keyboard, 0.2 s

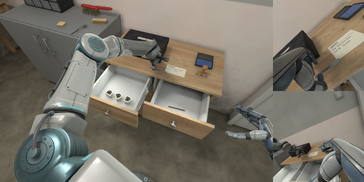R 355 467 223, -74 40 54, 50 -21 84, 93, tips 15 -10 122, 21 103 119, 4 105 123, -13 105 119, -28 101 98. L 123 612 662, -1 100 -1, -39 -1 -92, 14, tips 17 -24 105, 17 -70 105, 7 -36 86, -9 -32 78, -19 -32 71. Camera 816, 0 80 60, 100 0 0

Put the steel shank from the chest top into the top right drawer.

L> d7 f10 x4 thumb 0 1 0 index -1 -3 2 middle 0 0 2 ring 0 0 2 little 0 0 1
